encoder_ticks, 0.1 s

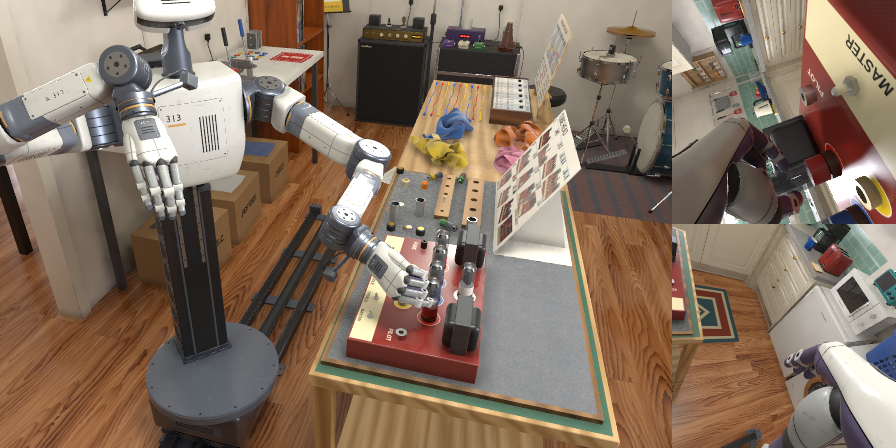R joints 107 45 -72 110 78 -98 62, 524 -166 337, 0 0 -100, 100 0 0, 96, tips 15 -12 123, 21 106 124, 4 106 125, -13 107 122, -28 104 102. L joints 70 27 -75 77 3 -73 8, 763 253 122, 38 82 -42, -90 43 1, 13, tips 15 -27 124, 15 -66 125, 7 -45 63, -10 -43 56, -22 -42 51. Torso joints 701. Base. Camera 1399 -341 788, -74 44 -51, 50 86 2
3263,2562,1228,3304,2933,935,2755,96,15,-12,123,21,106,124,4,106,125,-13,107,122,-28,104,102,2846,2359,1190,2919,2081,1212,2140,13,15,-27,124,15,-66,125,7,-45,63,-10,-43,56,-22,-42,51,701,0,0,2048

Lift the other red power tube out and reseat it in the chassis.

3262,2561,1227,3302,2933,935,2754,96,15,-12,123,21,106,124,4,106,125,-13,107,122,-28,104,102,2841,2357,1189,2914,2077,1217,2144,0,19,-67,106,22,-28,106,7,-45,64,-10,-42,57,-21,-42,52,701,0,0,2048
